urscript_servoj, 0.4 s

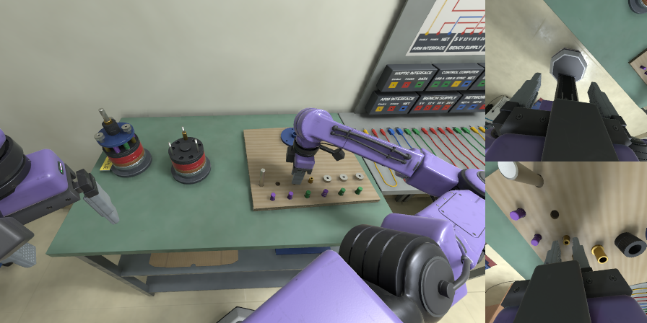R joints 131 105 48 127 -61 -116 16, 356 -419 54, 0 0 -100, 74 -67 0, 26. L joints 147 36 71 114 103 108 -145, 349 85 307, 0 0 -100, 0 -100 0, 94. Torso joints 678. Base. Head -34 49. Camera 115 -44 592, 55 -37 -75, -56 -83 0
servoj([2.2838, 1.8375, 0.8373, 2.2081, -1.0595, -2.0213, 0.2744]) # right
rq_move(185) # right
servoj([2.5705, 0.6215, 1.2333, 1.9920, 1.8029, 1.8805, -2.5236]) # left
rq_move(0) # left
set_torso([0.678])
set_base([0.000, 0.000, 0.0000])
set_head([-0.6004, 0.8484])

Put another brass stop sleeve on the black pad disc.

servoj([2.2755, 1.8416, 0.7837, 2.1999, -1.1383, -1.9451, 0.2302]) # right
set_base([0.000, 0.000, -0.0002])
